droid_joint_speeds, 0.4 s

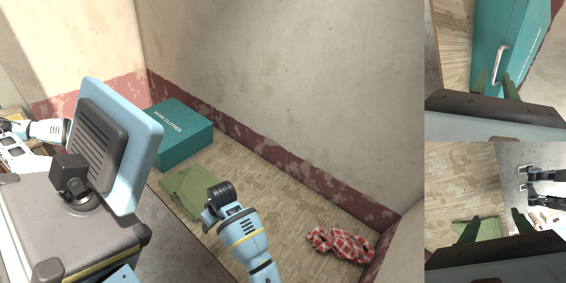R joints 114 50 -70 123 -83 97 -16, 423 -186 159, 1 14 -99, -100 2 -1, 69. L joints 77 109 -59 137 48 -34 147, 452 440 152, 78 -3 -62, 62 -2 78, 32. Torso joints 366. Base. Camera 113 -462 924, 54 51 -66, 70 -72 2

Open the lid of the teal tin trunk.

[0.00, 0.00, 0.00, 0.00, 0.00, 0.00, 0.00, 0.38, -0.05, -0.19, 0.00, -0.17, -0.07, -0.02, -0.03, 0.71, 0.000, 0.000, 0.000, 0.000]
